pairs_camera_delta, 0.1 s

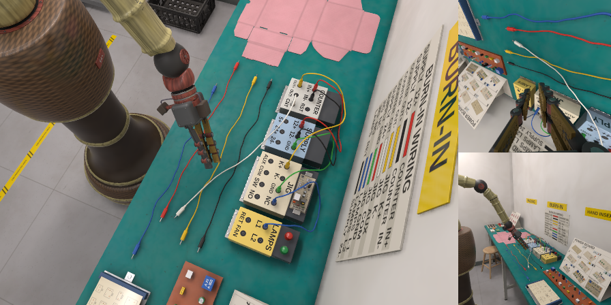R -55 18 826, 29 85 43, 31 -51 80, 19. Base. Camera 895, -5 -39 -92

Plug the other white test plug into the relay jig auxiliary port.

position x=-25 y=+32 z=-8 rotation rx=+12.6 ry=+14.3 rz=+14.4 | base forward=+0 left=+0 turn_left=+0.0
